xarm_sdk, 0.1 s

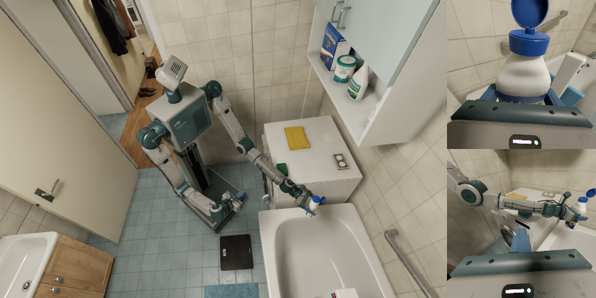R 552 -59 212, 2 94 -35, 100 -2 0, 0. L 891 190 51, 95 8 -31, 8 -100 0, 79. Camera 959 -436 1305, -51 38 -77, 72 67 -14
right.set_servo_cartesian([552.0, -58.7, 211.8, -179.5, -69.8, 88.5])
right.set_gripper_position(0)
left.set_servo_cartesian([890.5, 190.2, 51.3, -179.9, -72.1, 4.5])
left.set_gripper_position(607)

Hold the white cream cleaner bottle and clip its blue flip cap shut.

right.set_servo_cartesian([551.0, -58.8, 212.4, -179.7, -69.7, 88.7])
right.set_gripper_position(4)
left.set_servo_cartesian([874.4, 134.2, 28.7, -180.5, -72.3, -5.6])
left.set_gripper_position(530)
